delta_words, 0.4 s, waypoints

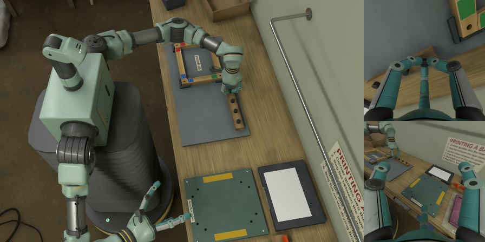R -101 1062 320, 74 25 62, 52 38 -77, 142, tips 0 -82 147, 71 41 147, -71 41 147. L 140 1304 934, 0 100 0, -16 0 99, 12, tips 0 14 146, 12 -7 146, -12 -7 146. Base. Camera 1347, -5 86 51, 100 6 0

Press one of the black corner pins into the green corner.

R right 0 tipaway 0 L up 25 open 7t500476485i471517476m529516476 B500500500
